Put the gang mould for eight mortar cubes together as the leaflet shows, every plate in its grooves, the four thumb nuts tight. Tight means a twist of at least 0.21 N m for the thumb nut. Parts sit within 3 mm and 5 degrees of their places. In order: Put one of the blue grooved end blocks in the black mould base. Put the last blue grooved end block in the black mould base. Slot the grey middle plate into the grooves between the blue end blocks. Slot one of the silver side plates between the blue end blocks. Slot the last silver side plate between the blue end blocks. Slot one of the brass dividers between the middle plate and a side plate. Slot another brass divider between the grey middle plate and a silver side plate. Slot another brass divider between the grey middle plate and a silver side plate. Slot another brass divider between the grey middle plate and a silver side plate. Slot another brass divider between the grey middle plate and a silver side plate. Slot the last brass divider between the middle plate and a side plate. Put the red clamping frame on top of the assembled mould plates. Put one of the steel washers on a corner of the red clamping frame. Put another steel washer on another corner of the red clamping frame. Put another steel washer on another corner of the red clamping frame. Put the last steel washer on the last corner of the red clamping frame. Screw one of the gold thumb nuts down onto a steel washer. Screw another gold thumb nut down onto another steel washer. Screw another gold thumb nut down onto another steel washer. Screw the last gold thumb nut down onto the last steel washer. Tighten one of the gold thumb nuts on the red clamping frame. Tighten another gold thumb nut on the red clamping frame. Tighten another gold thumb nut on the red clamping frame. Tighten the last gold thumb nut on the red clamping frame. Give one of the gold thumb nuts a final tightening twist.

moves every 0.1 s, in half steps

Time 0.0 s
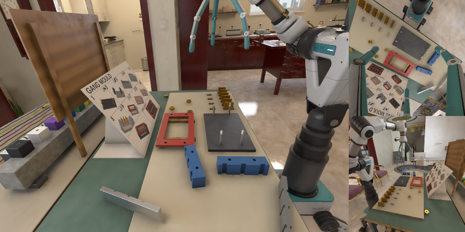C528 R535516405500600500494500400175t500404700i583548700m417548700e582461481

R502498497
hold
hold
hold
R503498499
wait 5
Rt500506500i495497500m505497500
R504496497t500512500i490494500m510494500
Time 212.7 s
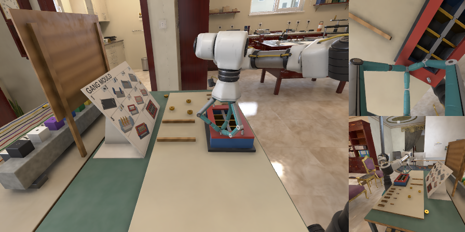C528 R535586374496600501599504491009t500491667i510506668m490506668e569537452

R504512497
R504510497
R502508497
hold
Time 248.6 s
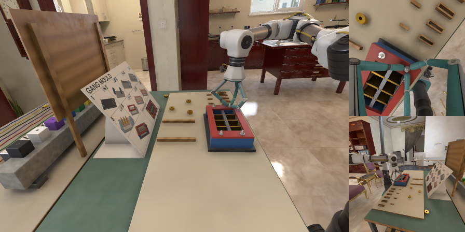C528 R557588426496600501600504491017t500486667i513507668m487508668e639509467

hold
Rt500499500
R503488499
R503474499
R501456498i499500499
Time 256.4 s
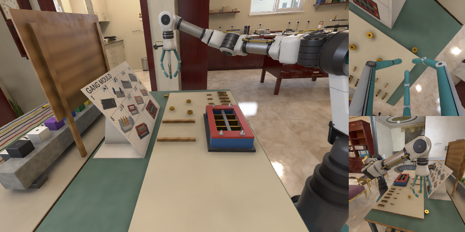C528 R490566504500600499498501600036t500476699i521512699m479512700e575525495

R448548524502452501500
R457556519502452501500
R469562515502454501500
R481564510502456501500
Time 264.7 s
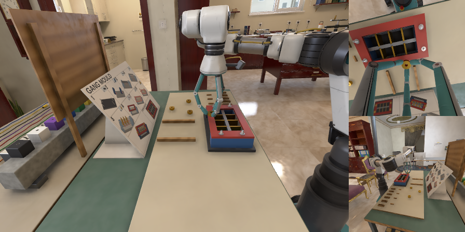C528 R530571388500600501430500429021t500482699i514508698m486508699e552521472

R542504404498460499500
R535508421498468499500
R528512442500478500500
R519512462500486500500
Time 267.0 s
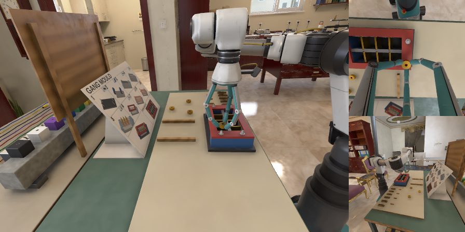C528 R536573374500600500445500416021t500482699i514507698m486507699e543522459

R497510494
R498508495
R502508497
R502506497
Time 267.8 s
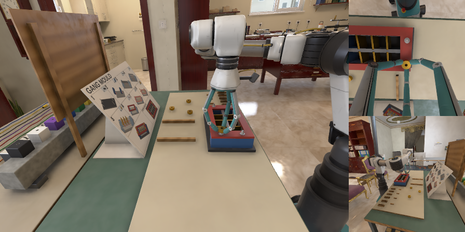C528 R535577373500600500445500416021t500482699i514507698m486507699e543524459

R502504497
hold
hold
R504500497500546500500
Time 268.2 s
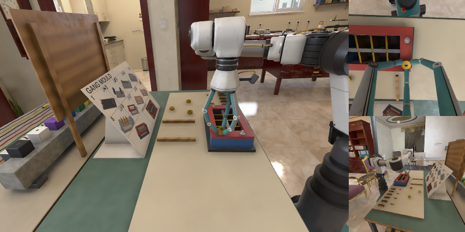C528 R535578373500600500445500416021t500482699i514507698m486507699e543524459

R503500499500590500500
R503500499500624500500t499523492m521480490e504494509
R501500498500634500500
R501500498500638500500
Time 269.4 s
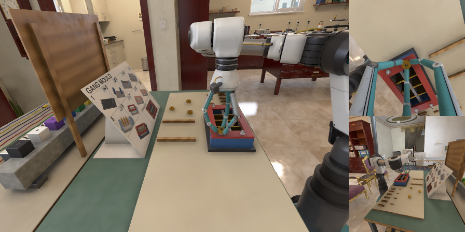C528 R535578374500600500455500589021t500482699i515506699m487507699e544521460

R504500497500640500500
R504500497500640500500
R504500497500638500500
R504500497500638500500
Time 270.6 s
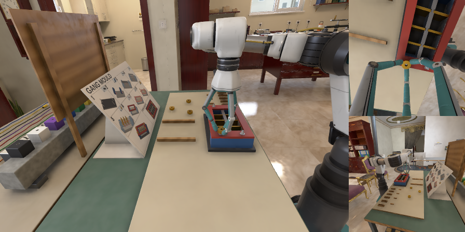C528 R536578373500600500589500454021t500482699i515506698m486507699e544516461

R501500498500638500500
R501500498500640500500
R501500498500632500500e504488505
R501500498500594500500
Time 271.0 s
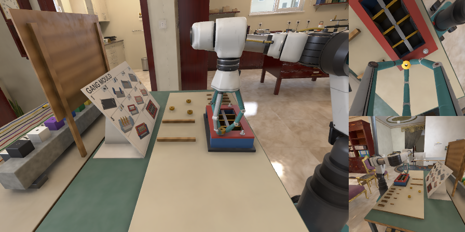C528 R536578373500600500529500404021t500482699i515507698m486507699e544514461

R503500499500550500500
hold
hold
hold
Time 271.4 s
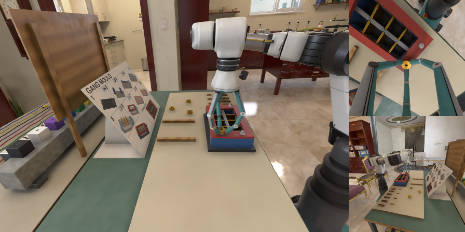C528 R535578373499600500507500400021t500482699i515507698m486507699e545513461

R503500499500500500500
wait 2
R502500501t500512496i492493497m510489496
R502500501500492500500t500501500i499500500m500500501
R502500501500456500500t500499500i501500500m499500500
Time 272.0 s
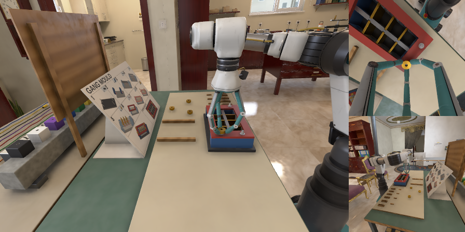C528 R535578373499600500509500400023t500481699i515508699m485508700e545513461

R502502501500412500500t500498500i501500500m499500500
R502500501500380500500t500498500i502500500m499500499
R502500501502368501500t500497500i502500500m498501500
R503498499502366501500t500495500i504503500m494504499e501510503
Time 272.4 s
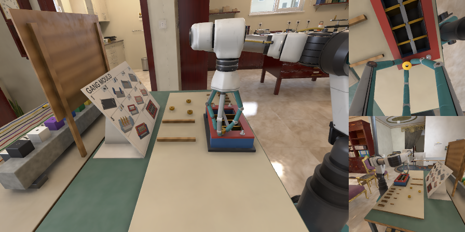C528 R535579374500600500568500427029t500477699i518509699m482509700e545516461

R502498497502364501500t500497500i504503500m494505499
R502498497500364500500m496504500
R502498497500364500500i501501500m500501500
R503498499500364500500
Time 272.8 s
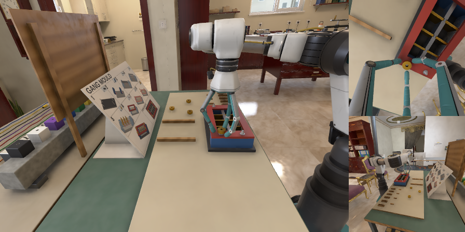C528 R535579373500600499600500497037t500475699i521512699m478513699e544517461

R503496499502364501500m501499500e501504503
R503498499502364501500
R502498497502364501500
R502498497500364500500
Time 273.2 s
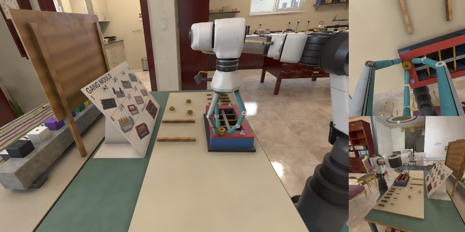C528 R535579374500600500579500561037t500475699i521512699m478512699e544518460

R502498497500364500500
R503498499500364500500
R503498499500364500500
R503498499500364500500e503504506
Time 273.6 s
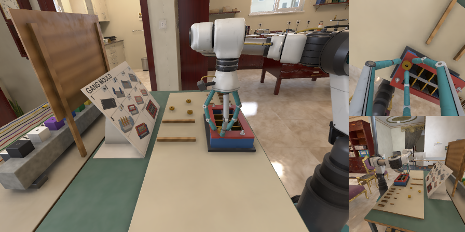C528 R535579374500600500502500600037t500475699i521512699m478512699e544521460

R504498497500364500500
R504498497499364502500
R504498497500364500500
R501498498500364500500
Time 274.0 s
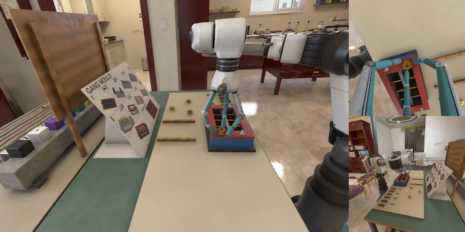C528 R536579373500600500430500572037t500475699i521512699m478512699e544521460

R501498498500364500500
R501498498500364500500
R503498499500364500500e502506505
R503498499502364501500
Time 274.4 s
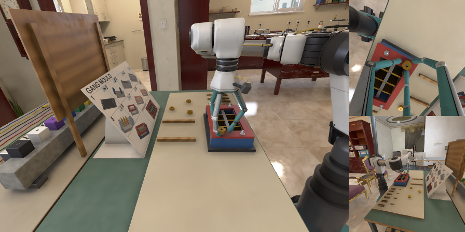C528 R535579373500600500400500501037t500475699i521512699m478512699e544523460

R501498498502366501500
R502498497500366500500
R502498497500372500500
R503498499500408500500
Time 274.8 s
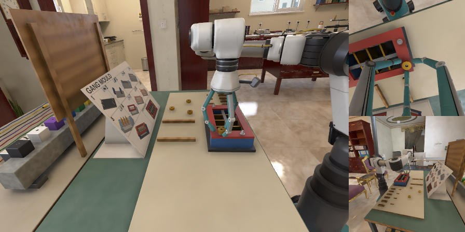C528 R535579373500600500427500432037t500475699i521512699m478512699e543524460

R503498499500450500500
hold
hold
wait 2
Rt500505500i496498500m504498500
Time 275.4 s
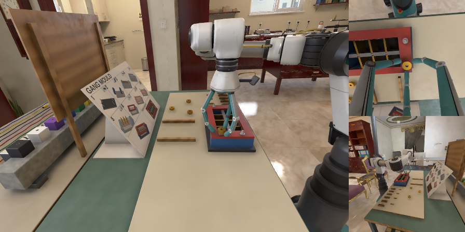C528 R535579374500600500437500422037t500475699i521512699m478512699e543525460

R502498497501506503500t500510500i491495500m509495500
R502498497500544500500t500511500i491495500m510495500e503494506
R502498497500586500500t500504499i494497498m506497498
R501498498500618500500t500509496i487493495m513492495
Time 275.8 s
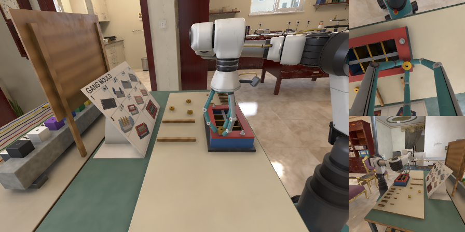C528 R535579373500600500428500431024t500482700i516509700m484510700e543524460

R501498498500630500500t500516493i479489490m520487490
R504498497500634500500t500517494i478489491m520487491
R504496497500636500500t500517494m520486491
R504496497500636500500i479488491e505490507
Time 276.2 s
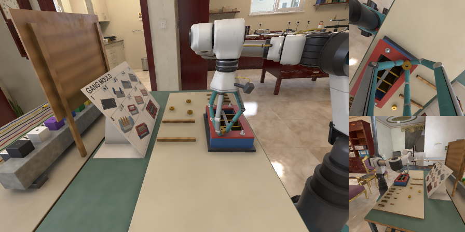C528 R535579373500600500400500508021t500483698i514508699m486509699e543523460

R504496497500636500500i478487491m520485491
R504496497500636500500t500517494i478487490m521485490
R504496497500636500500m521484490
R502496497500636500500i477486490
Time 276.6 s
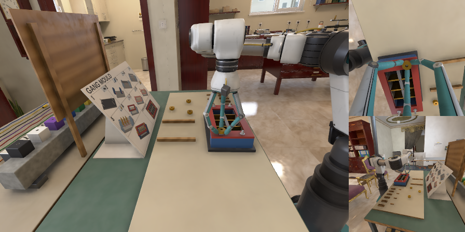C528 R535579373500600500436500577021t500483698i514509699m486509699e544522460

R504496497500636500500e504492509
R504496497500636500500
R502496497500636500500
R502496497500636500500
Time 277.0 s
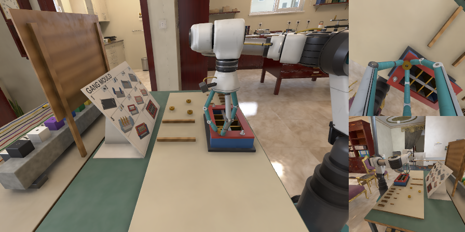C528 R535579374500600500509500600021t500483698i515508699m486509699e544520460

R502496497500636500500
R502496497500636500500e505490507
R502496497500636500500m520483490
R502496497500636500500
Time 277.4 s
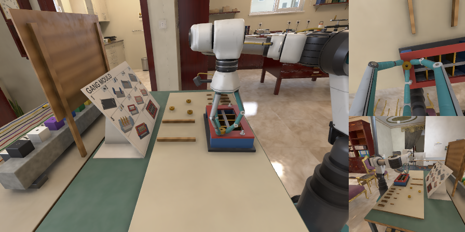C528 R535579374500600500577500564021t500483698i515508699m486509699e544519460

R502496497500636500500
R502496497500636500500
R501496498500636500500e505488507
R501496498500636500500
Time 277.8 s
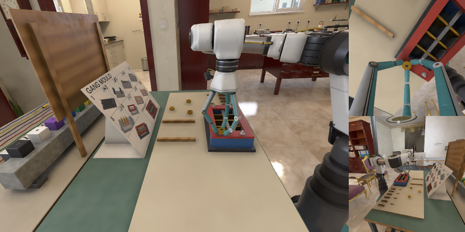C528 R536579373500600500599500490021t500483698i515508699m486509698e544518461

R501496498500636500500
R501496498500636500500
R501496498500638500500m519482490
R501496498500638500500
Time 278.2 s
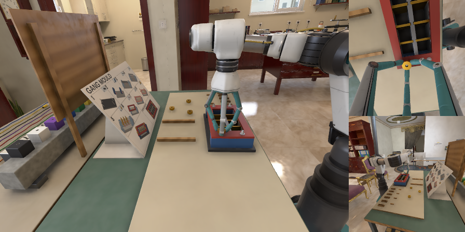C528 R535579373500600500563500422021t500483698i515508699m486509698e545516461

R501496498500630500500e504490505
R501496498500592500500
hold
R503496499500518500500
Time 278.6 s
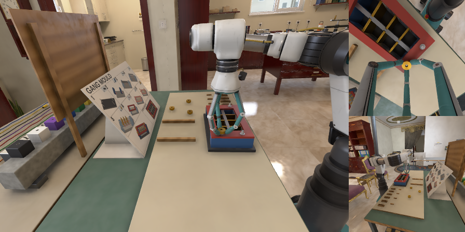C528 R535579373500600500509500400021t500483698i514508699m485508698e545514461

hold
Ri478486490
hold
Rt500509497i489493496m510491496
R501494498t500501500i499500500m500500501
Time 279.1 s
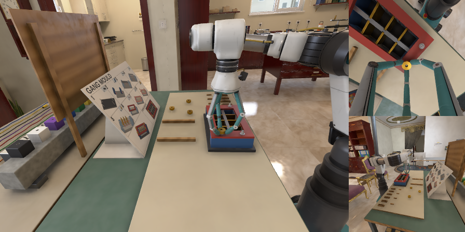C528 R536579373500600500507500400022t500482698i514508699m485508699e545514461

R501494498500476500500t500499500i501500500m499500500
R501494498502434501500t500499500i501501500m499500500
R503496499502396501500t500498499i501500499m499501499
R503498499502374501500t500498500i502500500m498502500e501508503
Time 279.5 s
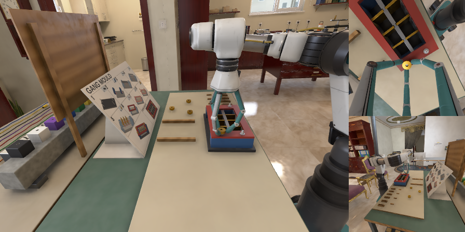C528 R535579373500600500544500410027t500480698i517510699m483509699e545515461

R503498499500368500500t500496500i502501500m497502500
R502498497500366500500t500498500i503502500m497502500
R502498497500366500500t500498500i503502500m497502500
R504498497502366501500t500499501
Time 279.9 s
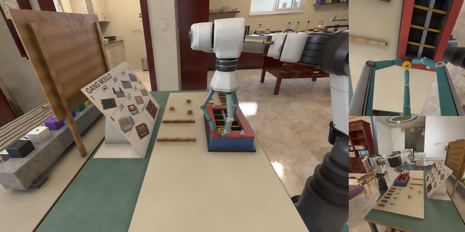C528 R535579373500600500594500467034t500477698i520512699m479512699e544517461

R503498499502366501500t500498501
R503498499500364500500e502510505
R504498497500364500500i501500500
R502498497500364500500
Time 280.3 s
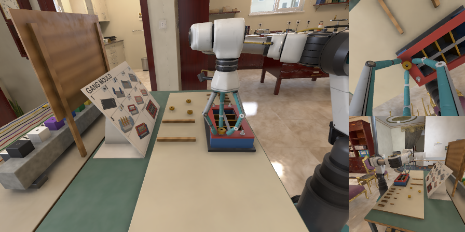C528 R535579373500600500590500543036t500475699i521512699m479512699e544518461

R504498497499366502500
R501498498499366502500e503508506
R503498499500366500500
R503498499502366501500
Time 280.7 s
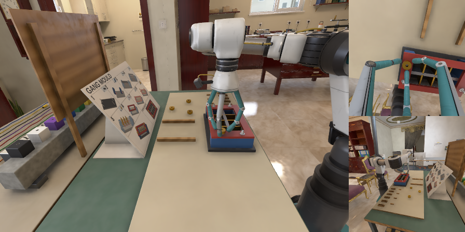C528 R535579373500600500533500594037t500475699i521512699m479512699e544520461

R504498497502364501500
R501498498500364500500
R501498498500364500500
R501498498500366500500e503506506
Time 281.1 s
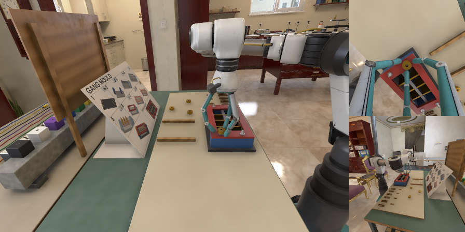C528 R535579373500600500457500590037t500475699i521512699m479512699e544522460

R504498497500366500500
R504496497500366500500
R504498497500366500500
R501498498500366500500
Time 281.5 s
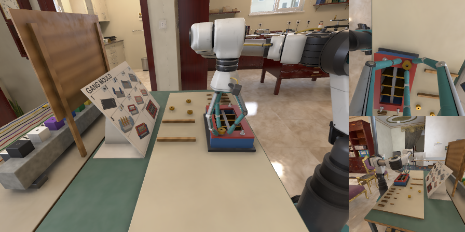C528 R535579373500600500406500534037t500475699i521512699m479512699e543522460

R501498498500366500500
R503498499499364502500e503506506
R503498499499364502500
R503498499501364503500
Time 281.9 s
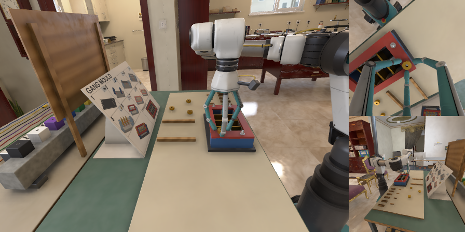C528 R535579373500600499410500457037t500475699i521512699m479512699e544524460

R502498497502390501500
R502498497502430501500
hold
hold
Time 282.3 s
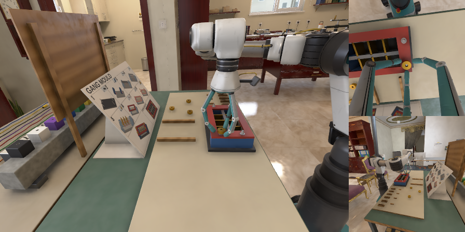C528 R535579373500600500434500425037t500475699i521512699m479512699e543524459

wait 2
Rt500502500i498499500m501499500
R503500499500508500500t500508500i494497500m506496500
R503500499500544500500t500511500i491495500m509495500
R503500499500586500500t500502500i498499500m502499500e504498509
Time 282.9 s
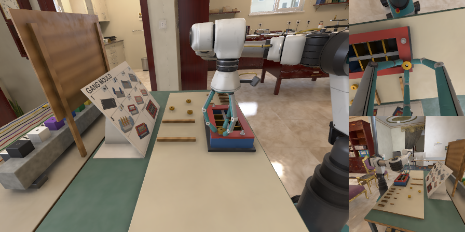C528 R535579373500600500429500429025t500482700i516509699m483509699e543525460

R503500499500618500500t500506497i491495497m509495497
R502500497500630500500t500513495i483491493m517489493
R502498497500634500500t500519493i476487490m523486490e503492506
R502498497498634499500i476487490
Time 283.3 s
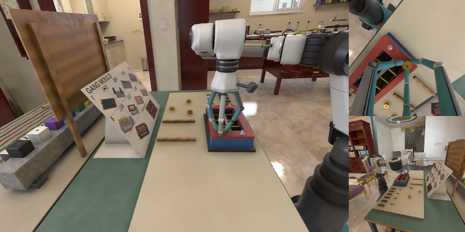C528 R535579374500600500402500483022t500483698i516508699m485508699e543524460

R502496497500634500500
R501496498500634500500
R501496498500636500500
R501496498499636502500e505490507
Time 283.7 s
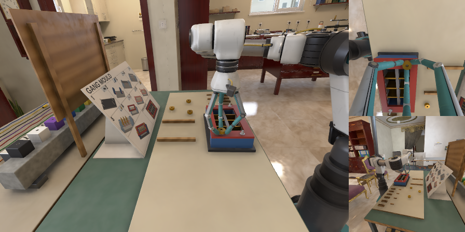C528 R536579373500600500424500565021t500484698i515508698m485508698e543523460

R501498498499636502500
R501498498500634500500
R501496498500634500500
R501496498500634500500
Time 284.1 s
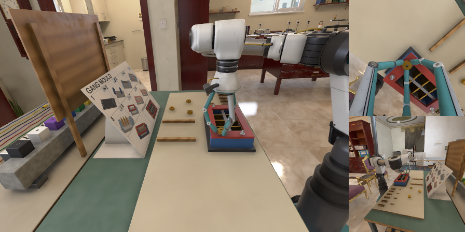C528 R536579373500600500492500600021t500483698i515508698m485508698e544521460

R501496498500636500500
R503498499500636500500e505488507
R503498499500636500500
R503496499500634500500
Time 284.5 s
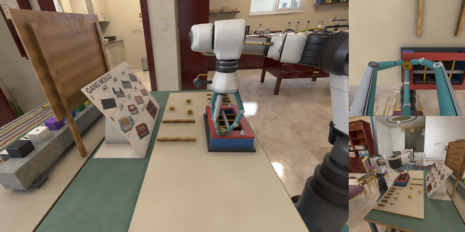C528 R535579373500600500565500576021t500484698i515508698m485508698e544520460

R503496499500634500500
R503496499500634500500
R503496499500636500500
R503498499500636500500e503492506
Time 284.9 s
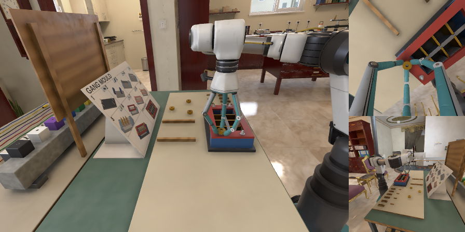C528 R535579373500600500600500508021t500484698i515508698m485508698e544519461

R503498499500636500500
R503496499500634500500
R503496499500634500500
R504496497500634500500e504488505
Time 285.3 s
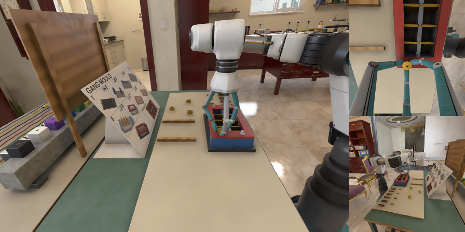C528 R535579373500600500576500435021t500484698i515508698m485508698e544517461

R504498497500636500500
R504496497500628500500
R504496497500592500500
hold
